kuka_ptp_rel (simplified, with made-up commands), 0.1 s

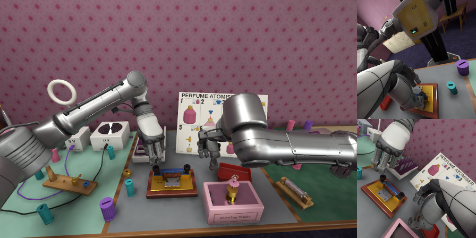R joints 72 59 -54 139 61 -93 81, 548 -117 956, -1 1 -100, 98 19 -1, 43, tips 14 21 134, 25 80 136, 6 80 135, -11 43 71. L joints 79 38 -48 84 122 -106 -75, 595 71 937, 0 0 -100, 85 53 0, 33, tips 15 -26 134, 25 -76 135, 7 -75 135, -11 -43 72. Torso joints 574. Base. Camera 148 -5 1303, 89 -4 -45, -5 -100 0

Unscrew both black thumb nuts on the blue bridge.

R: PTP_REL {A1 3.91, A2 -2.89, A3 -5.57, A4 -2.91, A5 0.14, A6 -2.65, A7 9.80}
L: PTP_REL {A1 1.83, A2 -0.48, A3 -3.78, A4 -1.07, A5 1.20, A6 0.41, A7 -4.57}
L: GRIP(33.1)
